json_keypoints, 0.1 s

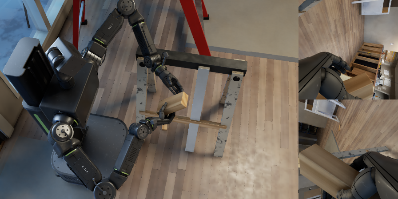R 500 56 810, 17 98 11, 74 -5 -67, 32, tips 12 15 104, 16 60 105, 4 60 105, -11 59 102, -23 58 92. L 513 148 848, 40 -83 38, -69 0 72, 63, tips 13 -2 104, 18 -77 106, 4 -78 105, -10 -78 102, -23 -79 90. Camera 613 -661 2098, -14 49 -86, 98 21 -4
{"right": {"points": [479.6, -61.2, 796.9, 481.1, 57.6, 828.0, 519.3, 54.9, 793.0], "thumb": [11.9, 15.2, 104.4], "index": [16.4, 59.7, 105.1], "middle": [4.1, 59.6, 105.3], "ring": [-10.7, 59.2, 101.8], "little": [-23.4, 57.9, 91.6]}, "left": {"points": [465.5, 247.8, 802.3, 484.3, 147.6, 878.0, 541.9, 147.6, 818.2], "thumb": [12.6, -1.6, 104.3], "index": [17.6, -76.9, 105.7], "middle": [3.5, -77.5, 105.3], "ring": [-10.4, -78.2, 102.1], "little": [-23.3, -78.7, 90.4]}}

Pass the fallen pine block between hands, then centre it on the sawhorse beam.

{"right": {"points": [476.0, -57.7, 804.2, 483.1, 59.6, 835.0, 510.3, 58.7, 809.6], "thumb": [12.6, 51.5, 90.5], "index": [16.6, 38.9, 98.4], "middle": [4.5, 48.5, 101.9], "ring": [-10.4, 55.6, 100.9], "little": [-22.6, 54.7, 91.8]}, "left": {"points": [467.3, 247.4, 793.0, 488.1, 149.8, 871.7, 545.2, 148.7, 811.3], "thumb": [12.8, -1.4, 104.3], "index": [17.6, -77.1, 105.7], "middle": [3.5, -77.6, 105.3], "ring": [-10.5, -78.0, 102.2], "little": [-23.3, -78.8, 90.4]}}
